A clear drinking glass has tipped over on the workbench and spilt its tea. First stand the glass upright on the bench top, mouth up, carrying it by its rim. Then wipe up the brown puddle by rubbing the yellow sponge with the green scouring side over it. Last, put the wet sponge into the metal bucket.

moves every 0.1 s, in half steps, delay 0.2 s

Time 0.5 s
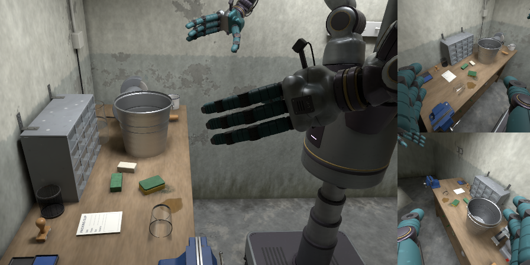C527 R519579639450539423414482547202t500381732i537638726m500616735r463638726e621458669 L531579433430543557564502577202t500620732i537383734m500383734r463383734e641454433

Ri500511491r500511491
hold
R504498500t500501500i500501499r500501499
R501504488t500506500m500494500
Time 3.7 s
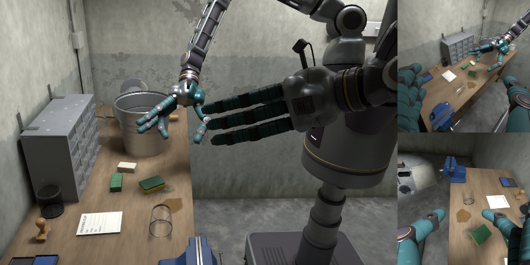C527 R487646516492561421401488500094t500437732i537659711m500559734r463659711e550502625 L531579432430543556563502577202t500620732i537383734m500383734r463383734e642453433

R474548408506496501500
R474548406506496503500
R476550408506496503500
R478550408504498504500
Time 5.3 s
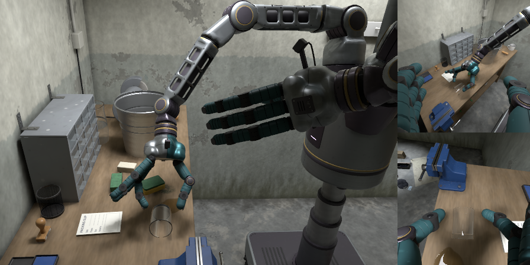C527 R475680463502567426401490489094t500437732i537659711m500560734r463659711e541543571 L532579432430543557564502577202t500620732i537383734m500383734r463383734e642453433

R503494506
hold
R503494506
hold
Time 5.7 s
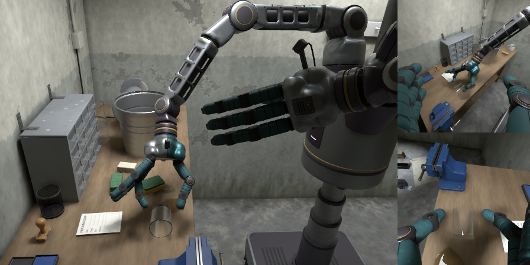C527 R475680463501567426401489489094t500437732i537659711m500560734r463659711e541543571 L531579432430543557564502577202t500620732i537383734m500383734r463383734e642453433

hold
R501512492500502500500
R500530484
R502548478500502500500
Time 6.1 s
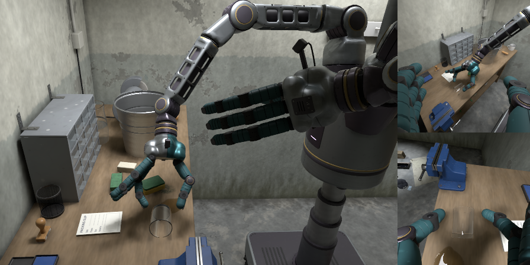C527 R475680463501567426401489489094t500437732i537659711m500560734r463659711e541543572 L531579432430543557564502577202t500620732i537383734m500383734r463383734e642453433

R498554478498504500500
R500554484
R499548492498504502500
R500536498
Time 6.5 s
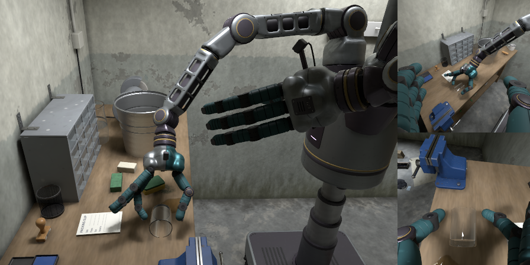C527 R474691458502567426401491490094t500437732i537659711m500560734r463659711e542553567 L531579432430543557563502577202t500620732i537383734m500383734r463383734e642453433

R502524502
R502510502
hold
hold
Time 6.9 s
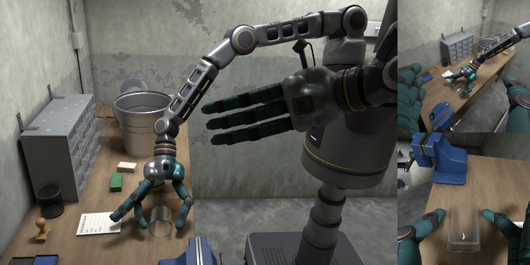C527 R474698457501566425401490491094t500437732i537659711m500560734r463659711e543564566 L531579432430543557564502577202t500620732i537383734m500383734r463383734e642453434

R502496504
Rt500503500i500505495m500497500r500505496
Rt500505500m500495500
hold
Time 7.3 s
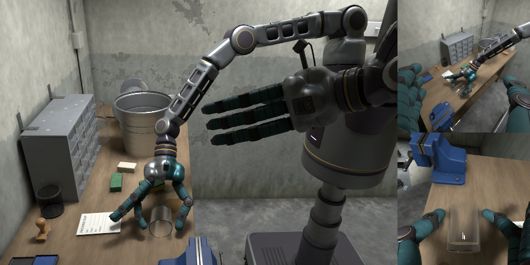C527 R474699457500567425401490491094t500437732i537659711m500560734r463659711e543564566 L532579432430543557564502577202t500620732i537383734m500383734r463383734e642453433

Rt500505500m500495500
Rt500505500i500506495m500495500
Rt500505500m500495500
Rt500505500m500495500
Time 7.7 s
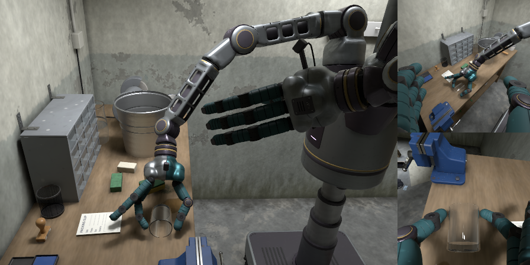C527 R474699457500567425401490491084t500442732i537658712m500554734r463664707e543564566 L531579432430543557564502577202t500620732i537383734m500383734r463383734e642453433

Rt500505500m500495500
Rt500505500m500501500
Rt500502499m500497499
Rt500505499i500498502m500490498r500496503
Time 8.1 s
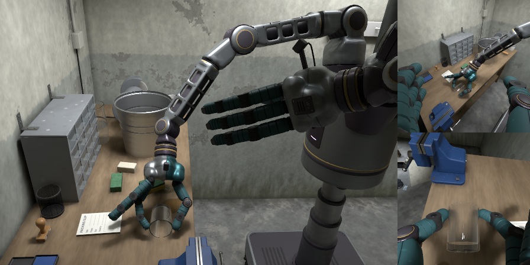C527 R474699457500567425401490491075t500447732i537663708m500550735r463664707e543564566 L531579432430543557564502577202t500620732i537383734m500383734r463383734e642453433

Rt500508498i500492507m500483497r500491508
Rt500510498i500487510m500483497r500490508
Rt500511498i500487510r500490508
Ri500489508m500484497r500490508
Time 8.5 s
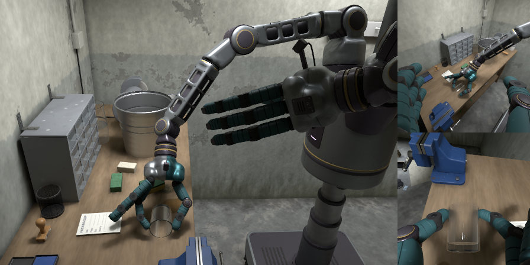C527 R474699457500567425401490491073t500447732i537659712m500549734r463659711e543564566 L531579432430543557564502577202t500620732i537383734m500383734r463383734e642453433

Ri500489507r500490507
Ri500489507r500489507
Ri500490506r500493505
Ri500491505r500491505
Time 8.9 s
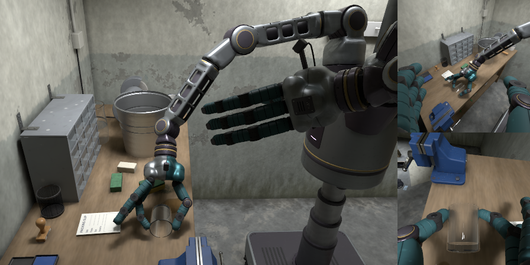C527 R474699457500567425401490491073t500448732i537643723m500549734r463646722e543564566 L531579432430543557564502577202t500620732i537383734m500383734r463383734e642453433

R502488504
R502480504i500494503r500498501
R502468502i500495502r500496502
R502462502i500495502r500495502
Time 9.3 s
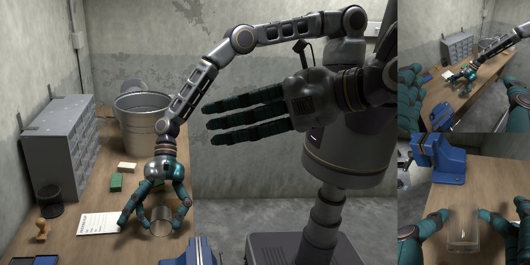C527 R474698458500567425401490491073t500448732i537633729m500549734r463635728e543563566 L531579432430543557564502577202t500620732i537383734m500383734r463383734e642453433

R502456502i500496502r500495502
R502454502500500500500i500496502r500496502
R502458502498504498500r500495502e498474502
R502462502494510497500e495480513
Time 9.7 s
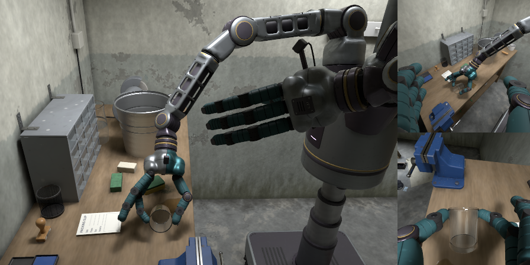C527 R474691458499566425401489492072t500448732i537627731m500548734r463631729e542556568 L531579432430543557564502577202t500620732i537383734m500383734r463383734e642453433

R500468502490512497500e495490525
R498470500488514497500i500499500r500497501
R494476499488514497500
R491478495487516495500
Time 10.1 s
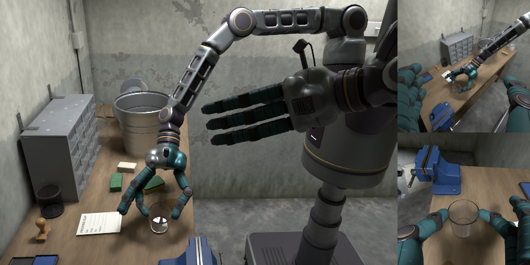C527 R473684457494563422400490500072t500448732i537625732m500548734r463626732e541549572 L531579432430543557564502577202t500620732i537383734m500383734r463383734e642453433

R487484491485516496500
R485490492486516498500
R485498490488516497500
R485498490488516497500
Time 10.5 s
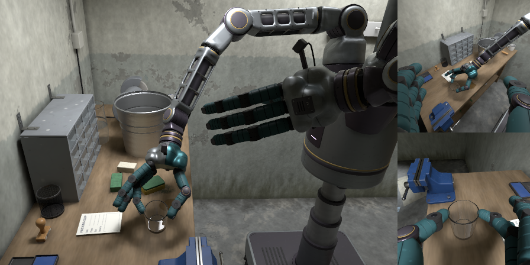C527 R470681455486556419401494513072t500448732i537624732m500548734r463624732e539551580 L531579432430543557564502577202t500620732i537383734m500383734r463383734e642453433

R489502489488514499500
R487506493490512499500
R492510497492508499500
R494510497
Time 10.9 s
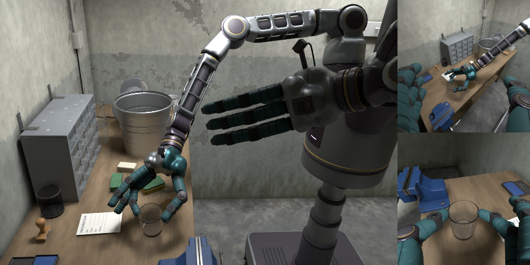C527 R466682452478550416403497523072t500448732i537624732m500548734r463624732e539559585 L531579432430543557564502577202t500620732i537383734m500383734r463383734e642453433

R500506500
R502498502
hold
R502494504500502502500
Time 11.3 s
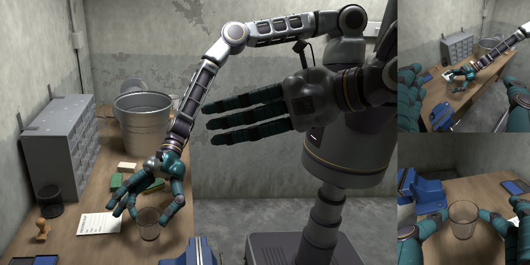C527 R465684451477548416403498525072t500448732i537624732m500548734r463624732e540565585 L531579432430543557564502577202t500620732i537383734m500383734r463383734e642453433

hold
hold
R504496502498500500500
R504500502494500499500
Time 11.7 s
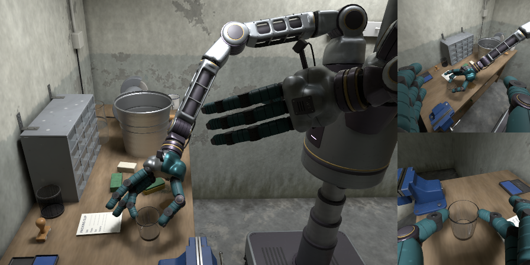C527 R464684452476548416404498526072t500448732i537624732m500548734r463624732e539566587 L531579432430543557564502577202t500620732i537383734m500383734r463383734e642453433

R504504504490500499500
R502506504486500502500
R502506504484500502500
R503504506486502502500
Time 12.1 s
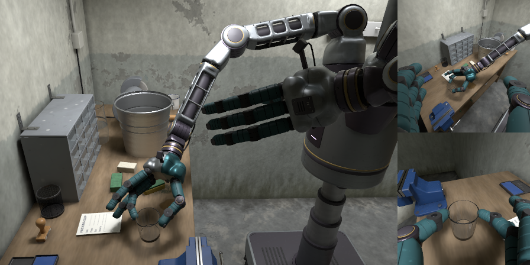C527 R465686451476545414403500526072t500448732i537624732m500548734r463624732e540569587 L531579432430543557564502577202t500620732i537383734m500383734r463383734e642453433

R504504504486502502500
R504504504
R502506504
R502504502
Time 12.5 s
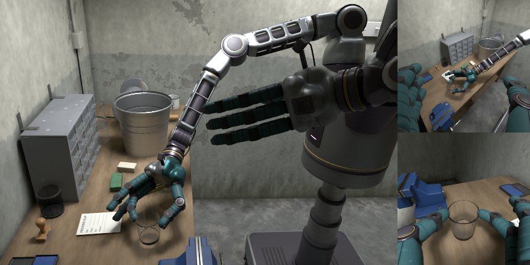C527 R465688452476536410404501526072t500448732i537624732m500548734r463624732e542578589 L531579432430543557564502577202t500620732i537383734m500383734r463383734e642453433

R504506502
R502506502
R502494504
hold
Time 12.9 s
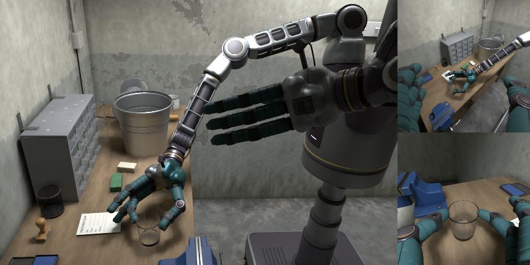C527 R465689452475535410404501527072t500448732i537624732m500548734r463624732e543581589 L532579432430543557564502577202t500620732i537383734m500383734r463383734e642453433

hold
hold
hold
hold
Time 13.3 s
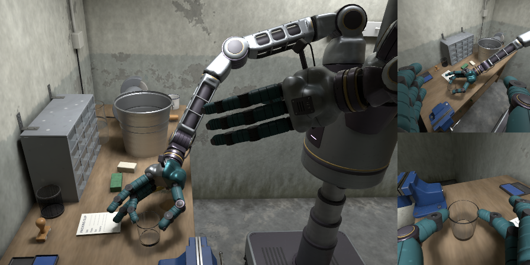C527 R465689452475535410404501527072t500448732i537624732m500548734r463624732e542581589 L531579432430543557564502577202t500620732i537383734m500383734r463383734e642453433

Rt500509499m500489498
Rt500497503i500498500m500504503r500498500
Rt500467507i500496501m500528506r500496501
Rt500445504i500494502m500547506r500494502
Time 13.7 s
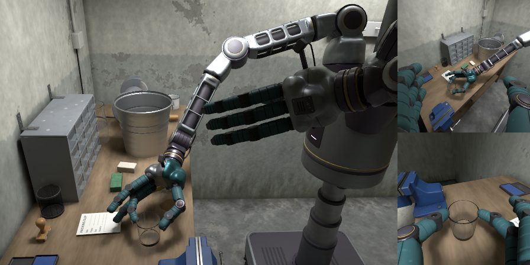C527 R465689452475536410404501527072t500448732i537624732m500548734r463624732e542581589 L531579432430543557564502577202t500620732i537383734m500383734r463383734e642453433

Rt500441498i500495502m500556500r500495502
Rt500462494m500542494
Rt500481495m500524494
Rt500490497m500511496
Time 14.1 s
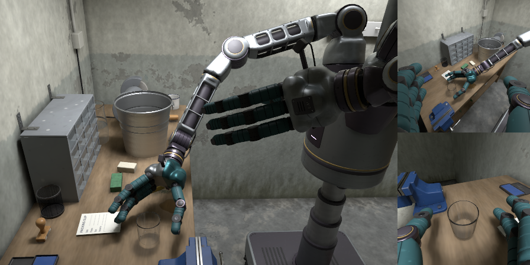C527 R465689452475535410404501527177t500395737i537618734m500601740r463618734e542581589 L531579432430543557564502577202t500620732i537383734m500383734r463383734e642453433

hold
Rt500496498
R502496502
Rt500499499e504524504
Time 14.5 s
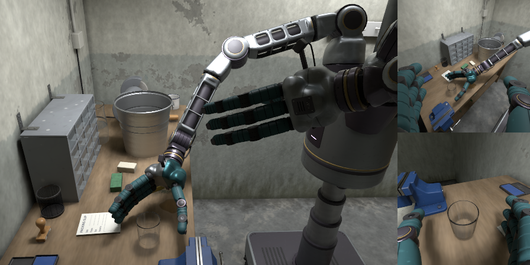C527 R465689452475535410404501527202t500381733i537617735m500617735r463617734e542581589 L531579432430543557564502577202t500620732i537383734m500383734r463383734e642453433

Re508534515
R502496504e508538519
Re510534515
Re509534513
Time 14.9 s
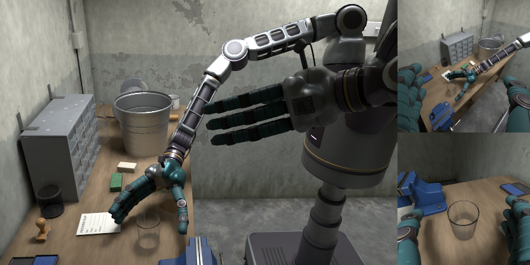C527 R465689451475536410404501527202t500381732i537617735m500617735r463617734e543584592 L531579432430543557564502577202t500620732i537383734m500383734r463383734e642453433

R502494502498500500500e511534511
R502496502e513534511
Re513532507
Re513530507
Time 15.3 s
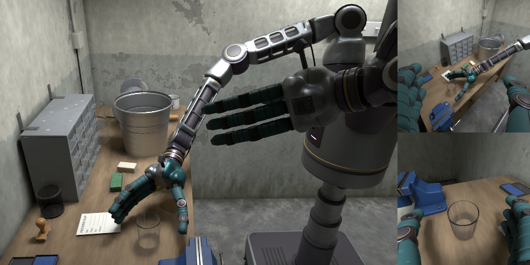C527 R465689451476536410404501527202t500381732i537617735m500617735r463617734e545590597 L532579432430543557564502577202t500620732i537383734m500383734r463383734e642453433

Re513530505
Re512530503
R502494502e512528503
Re512528501
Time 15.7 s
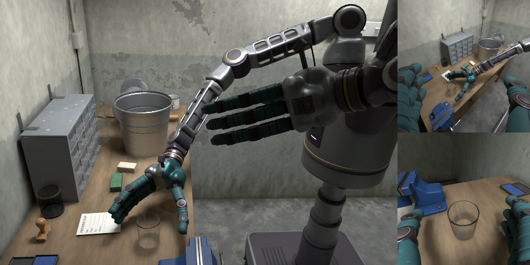C527 R465689452476536410404501527202t500381732i537617735m500617735r463617734e547595600 L531579432430543557564502577202t500620732i537383734m500383734r463383734e642453433

Re514528500
R503484506t500506500i500494500m500494500r500494500
R504466516t500512500i500489500m500489500r500489500
R507446527500502502500t500512500i500489500m500489500r500488500
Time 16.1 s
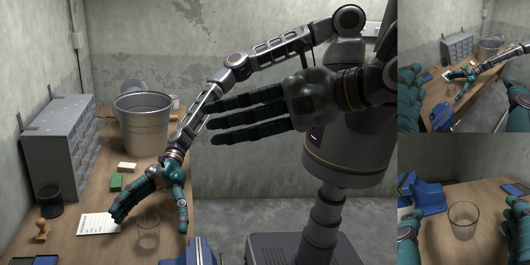C527 R465689452476536410404501527202t500381732i537617735m500617735r463617735e549600602 L531579432430543557564502577202t500620732i537383734m500383734r463383734e642453433

R509434541502504502500t500510500i500490500m500490500r500489500
R510434559506510501500t500507500i500489500m500489500r500489500
R512440575510516501500t500506500i500490500m500490500r500489500
R513454585512520503500t500506499i500490499m500490499r500489499
